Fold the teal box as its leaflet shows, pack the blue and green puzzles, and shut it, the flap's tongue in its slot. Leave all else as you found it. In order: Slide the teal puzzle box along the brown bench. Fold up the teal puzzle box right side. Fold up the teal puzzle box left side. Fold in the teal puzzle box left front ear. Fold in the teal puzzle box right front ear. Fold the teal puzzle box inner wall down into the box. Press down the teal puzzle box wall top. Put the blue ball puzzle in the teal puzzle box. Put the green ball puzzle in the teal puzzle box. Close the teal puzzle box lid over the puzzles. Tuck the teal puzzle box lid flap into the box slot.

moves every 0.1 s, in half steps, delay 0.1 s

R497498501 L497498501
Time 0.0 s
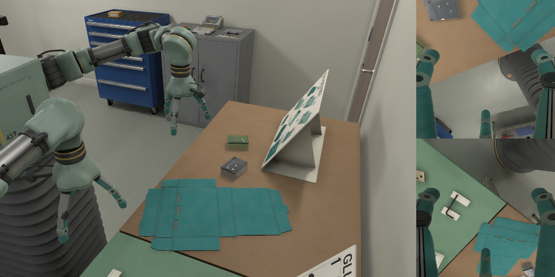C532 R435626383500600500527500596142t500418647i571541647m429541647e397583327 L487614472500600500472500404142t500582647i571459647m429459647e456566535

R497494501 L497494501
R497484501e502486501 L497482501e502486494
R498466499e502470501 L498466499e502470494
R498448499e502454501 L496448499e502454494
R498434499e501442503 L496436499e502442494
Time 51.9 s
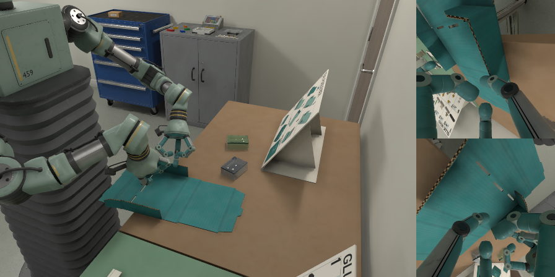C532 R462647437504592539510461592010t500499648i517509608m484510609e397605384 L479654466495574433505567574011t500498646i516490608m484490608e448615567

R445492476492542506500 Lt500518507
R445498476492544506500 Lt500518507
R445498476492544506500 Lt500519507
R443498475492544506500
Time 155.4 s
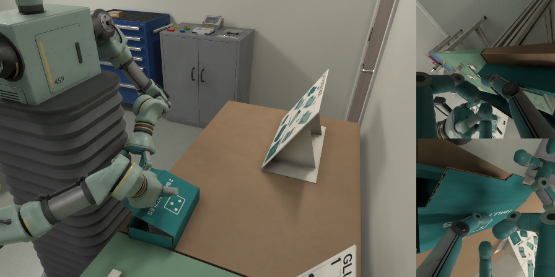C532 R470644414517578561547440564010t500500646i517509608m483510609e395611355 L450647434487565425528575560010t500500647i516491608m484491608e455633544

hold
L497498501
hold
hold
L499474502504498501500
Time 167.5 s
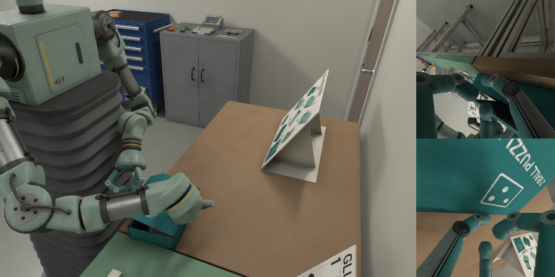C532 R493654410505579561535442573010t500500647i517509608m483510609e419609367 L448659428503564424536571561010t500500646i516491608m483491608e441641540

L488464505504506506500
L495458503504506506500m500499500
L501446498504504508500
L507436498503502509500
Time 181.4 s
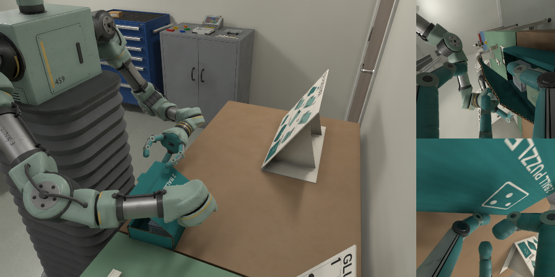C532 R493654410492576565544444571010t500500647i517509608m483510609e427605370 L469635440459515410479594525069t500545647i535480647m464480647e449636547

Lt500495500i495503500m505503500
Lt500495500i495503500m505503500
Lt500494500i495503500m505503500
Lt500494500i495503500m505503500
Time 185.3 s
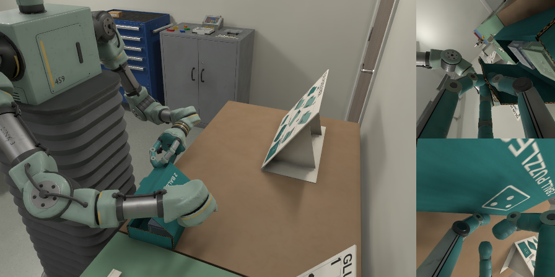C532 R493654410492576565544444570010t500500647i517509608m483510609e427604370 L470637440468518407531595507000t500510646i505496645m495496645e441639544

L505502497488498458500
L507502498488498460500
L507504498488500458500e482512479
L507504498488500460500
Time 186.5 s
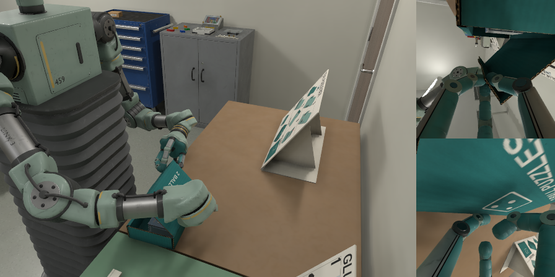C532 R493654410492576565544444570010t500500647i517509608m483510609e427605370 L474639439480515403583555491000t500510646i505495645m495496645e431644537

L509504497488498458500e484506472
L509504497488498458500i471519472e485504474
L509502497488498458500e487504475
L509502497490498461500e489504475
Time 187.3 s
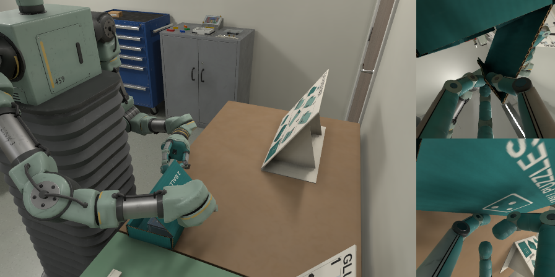C532 R493654409492576565544444570010t500500647i517509608m483510609e427604370 L477640438485509402598517487000t500509646i504495645m494496646e425645531

L501498498501500498500
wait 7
Rt500494502
hold
hold
Rt500495503
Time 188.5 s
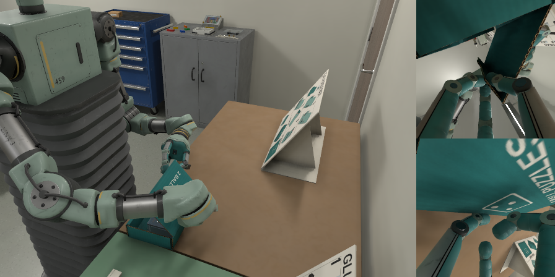C532 R493654409492576565544444571010t500499646i517509608m483510609e427604370 L477640438485509402598516486000t500509646i504495645m494496646e425645531

hold
hold
Rt500496503
hold
Rt500496502
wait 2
L496496501506500513500
L493496502510500527500
L491494503513500538500
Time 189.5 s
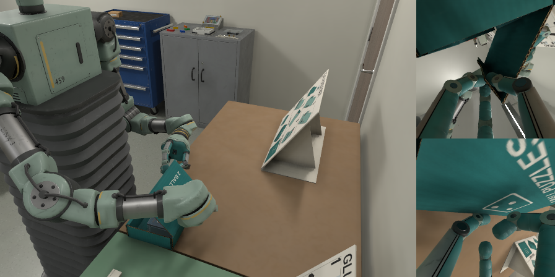C532 R493654409492576565544444571010t500500647i517509608m483510609e427604370 L477640438484510402597519486000t500510646i504495645m494496646e425645531

L489494503514498540500
L489494503515498543500
L489494503515498543500
L489494503515500545500e520494515
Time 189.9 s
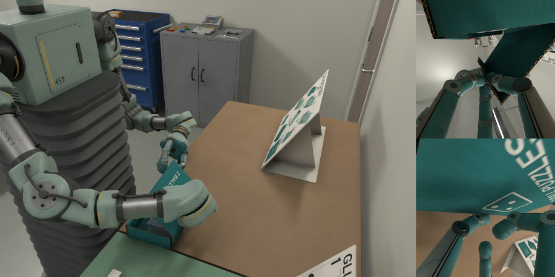C532 R493654409492576565544444571010t500500647i517509608m483510609e427605370 L475639438482513403590541489000t500510646i504495645m495496645e428645535

L488494505515500545500
L488494505515500545500
L488494505515498545500
L488494505515498543500
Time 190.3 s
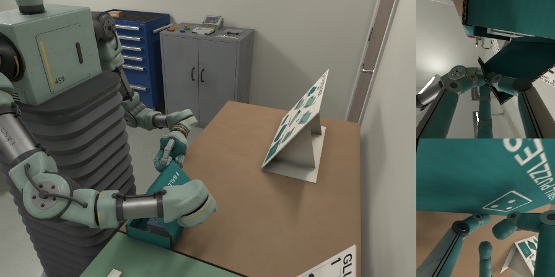C532 R493654410492576565544444571010t500500647i517509608m483510609e427604370 L473639439478516404577563493000t500510646i504495645m495496645e431643538

L489494503514498540500t500480487i477515480m524515480
L491494501512500529500t500493497i491506495m509506495
L495496503505500516500t500501500i501500500m499500500
Lt500502500i502499500m498499500
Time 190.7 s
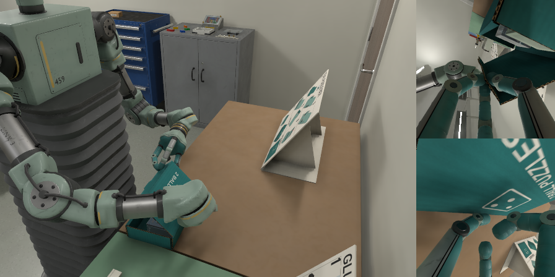C532 R493654410492576565544444571010t500500647i517509608m483510609e427604370 L472638439475518405563578498000t500510646i505495646m494495646e435642541

Lt500503499i502498499m497498499
L498498499t500504499i503498499m497498499
Lt500509500i510496500m491495500
Lt500507501i512496501m491496501
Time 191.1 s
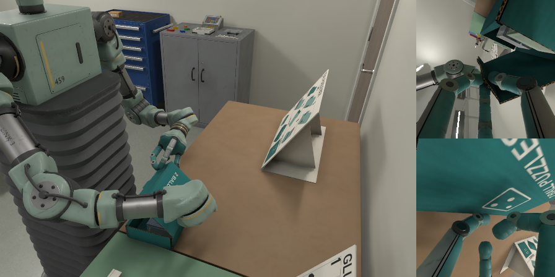C532 R493654410492576565544444571010t500500647i517509608m483510609e427604370 L472638439474518405561579498009t500515646i508492645m491493645e435642541

Li512496502
Li505499501m496499501
Li501500500
Li499501500
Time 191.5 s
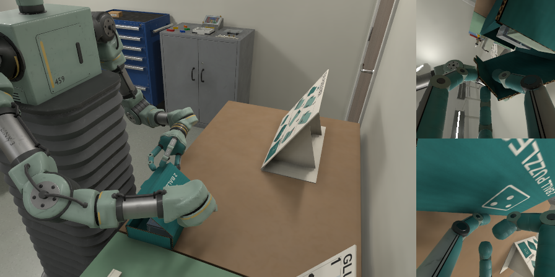C532 R493654410492576565544444571010t500500647i517509608m483510609e427605370 L472638439474518405561579498026t500521647i520489646m483490646e435642541

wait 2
Li499501500
hold
L499498504i499501500
Rt500496502 L502498513
L505498525501500503500i499501500
L508496534e506494521
L509496537501500503500
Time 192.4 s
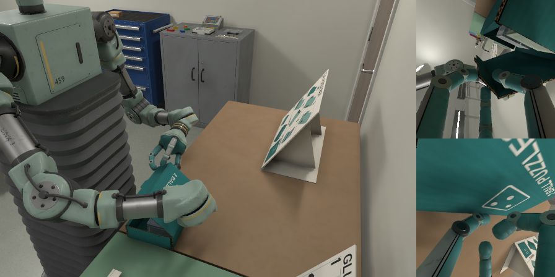C532 R493654410492576565544444571010t500500647i517509608m483510609e427605370 L472638441474518405561579498026t500521647i519489647m482490646e435642542

L511496537501500503500i499501500
L510498539501500503500
L510498539501500504500i500499500
L505496537503498505500
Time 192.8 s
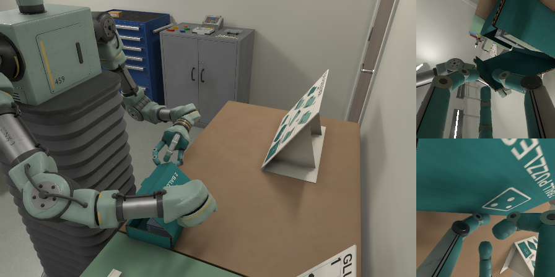C532 R493654410492576565544444571010t500500646i517509608m483510609e427605370 L474638447474518405560580499025t500521647i518490647m482490646e436640547

L484488535514492509500
L458480531527486513500
L440474523539482517500e493482553
L434472510544480519500e507484536
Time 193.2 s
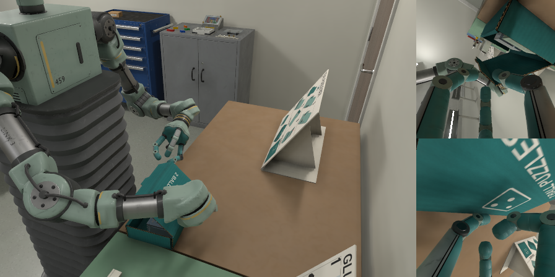C532 R493655410492576565544444571010t500500646i517509608m483510609e427605370 L473637452476523406556582506026t500521647i518489647m482490646e435638554

L438472484546480519500e532490500
L447474457546480519500e555498461
Rt500497502 L454476435546478521500e577502420
L459476419544478521500e593500389
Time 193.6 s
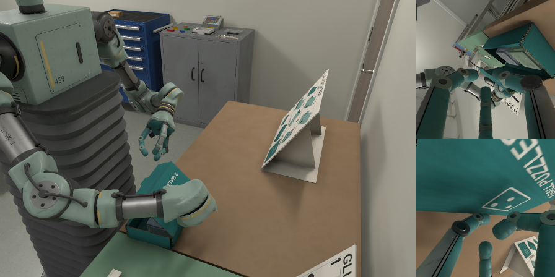C532 R493654410492576565544444571010t500500647i517509608m483510609e427604370 L464634453482542411547583530026t500521647i518489647m482490646e438637557

L461476414544478521500e602492369
L462478416542478518500e602480363
L473482441532484512500e575478394
hold
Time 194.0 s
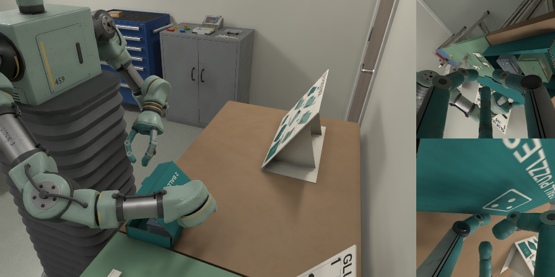C532 R493655410492576565544444571010t500501646i517509608m483510609e427605370 L456631438486563424531576558026t500521647i518489647m482490646e453636537

Rt500496503
Rt500495503
hold
Rt500495502
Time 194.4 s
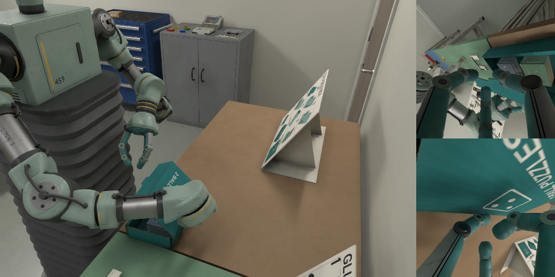C532 R493655409492576565544444570011t500501647i517509608m483510609e427604370 L455630434488569429526572565026t500521647i518489647m482490646e458634530

hold
Rt500495502 Lt500497500i500500501m500500501
Lt500486500i498501503m501501504
Lt500466495i496500507m503502506
L497498501t500456487i495499507m503502507
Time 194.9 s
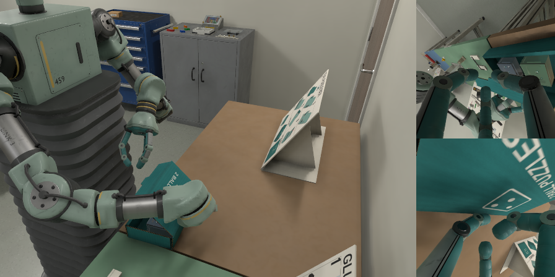C532 R493655410492576565544444570010t500500647i517509608m483510609e427604370 L455630434487569429526572564025t500519647i518489647m482490647e458634530

Rt500495502 Lt500462483
Lt500479488i496500501m503502502
Lt500491494
Lt500499499i498501499m502502499
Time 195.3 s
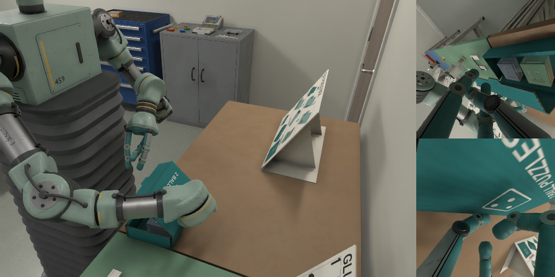C532 R493655410492576565544444570010t500500647i517509608m483510609e427604370 L455630434487569429526572565030t500470632i514487655m484491656e458634530

Lt500507505i494505492m505503492
Lt500522514i498505476m506503477
Lt500525513i502503461m500499460
Lt500523510i510497464m492495463
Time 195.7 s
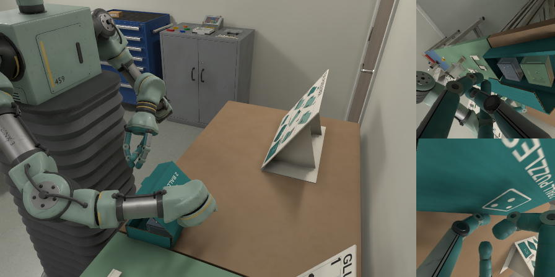C532 R493655410492576565544444570010t500500646i517509608m483510609e427605370 L455630434487569429526572564017t500472635i507492650m490495650e458634530

Lt500518508
Lt500512506i500497490m499496490
Lt500505501i502498497m498498497
Lt500504501i501499498
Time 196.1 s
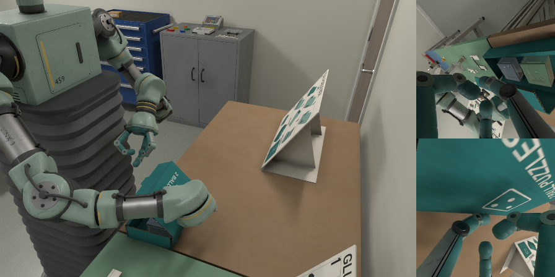C532 R493655410492576565544444570010t500500646i517509608m483510609e427605370 L455630434487569428526572564010t500496646i515491611m485492610e458634530

Rt500495503 L501496492502500501500m499499498
L506492475503502503500
L516492459505504504500
L522496451504504506500
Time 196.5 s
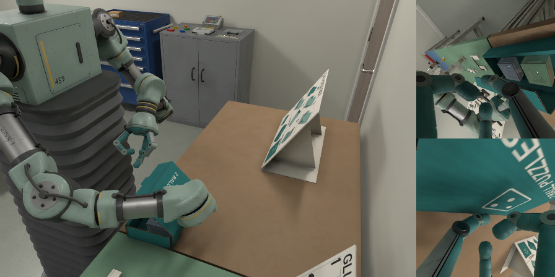C532 R493654410492576565544444571010t500500647i517509608m483510609e427604370 L455630433487569429526571565009t500500647i516490609m484490609e459634528

L529504455506502506500
L535514463506500506500
L531520475e504496476
L521524486e489508488
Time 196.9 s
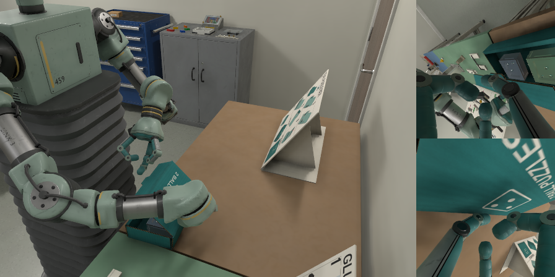C532 R493654410492576565544444570010t500500647i517509608m483510609e427604370 L459630426484571431525570567009t500500647i516490609m484490608e464631521

L508526496499498497500
L497526501494496492500
L492524504494494487500
L492524504490494486500
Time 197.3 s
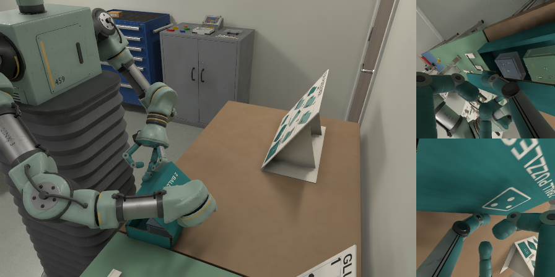C532 R493654410492576565544444570010t500500647i517509608m483510609e427605370 L462635423484571432524570567009t500500647i516490609m484490608e461633520

L494526504490492484500
Rt500495502 L495526503489492484500
L495526503489490482500
L497526503487490481500e427530516
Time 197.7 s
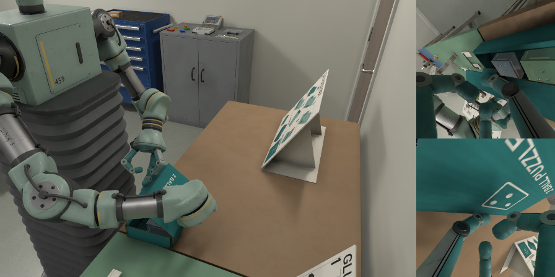C532 R493654410492576565544444570010t500500647i517509608m483510609e427605370 L462639424493568427527571565010t500500646i516490609m484490608e452638523

L497524503488490479500
L499524502486490479500t500501501
L499518502489492482500
L499510502491494489500t500502502
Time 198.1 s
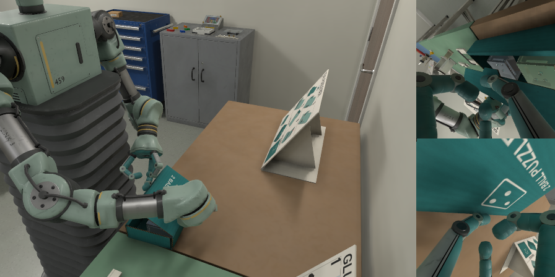C532 R493655410492576565544444570010t500500646i517509608m483510609e427605370 L462643424502564423531572562010t500499646i516490609m484490608e440642526

Lt500503502
hold
Lt500503501
Lt500504501
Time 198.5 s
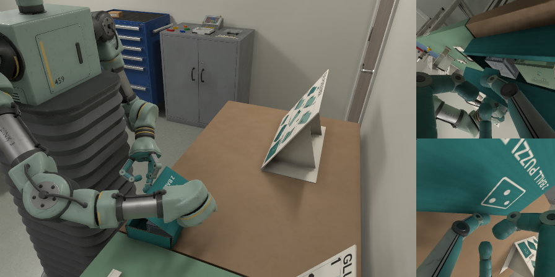C532 R493654410492576565544444570010t500500646i517509608m483510609e427605370 L462645424509560421534573559010t500499646i516490609m484490608e435644528

L500500500
L500504500497498495500
L500508500494496492500t500503502
L500512500492494487500
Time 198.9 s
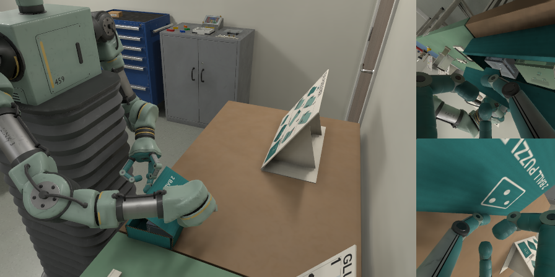C532 R493655410492576565544444570010t500500646i517509608m483510609e427605370 L462645424509560421534573559010t500500646i516490609m484490608e435644528

L502512501492494487500
L500514500494496487500
L499514502494498492500
L496514501
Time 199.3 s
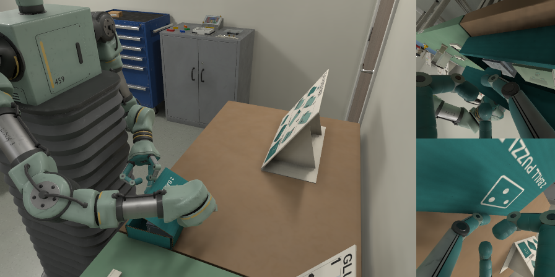C532 R493654410492576565544444570010t500500646i517509608m483510609e427605370 L462647423516556418537573557009t500500647i516490609m484490608e430645530

L495514503
L493512502
L493512502501500503500
L493512502503502505500
